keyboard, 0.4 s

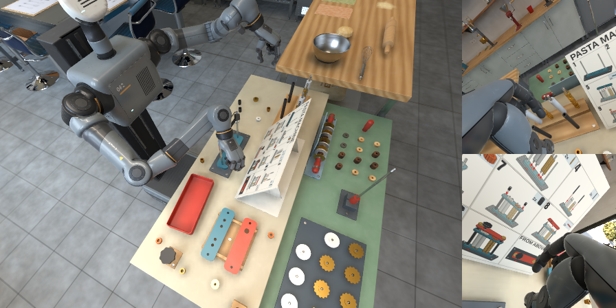R -30 739 412, -20 97 -14, 61 1 -79, 18, tips 17 22 124, 26 70 125, 6 44 75, -13 41 67. L 128 529 793, 0 100 -1, -98 0 20, 19, tips 17 -21 123, 26 -71 125, 6 -44 75, -13 -40 67. Base. Camera 857, -4 85 53, 100 5 0

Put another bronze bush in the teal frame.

R> a34 f6 s89 k2 e11 j2 L> x1
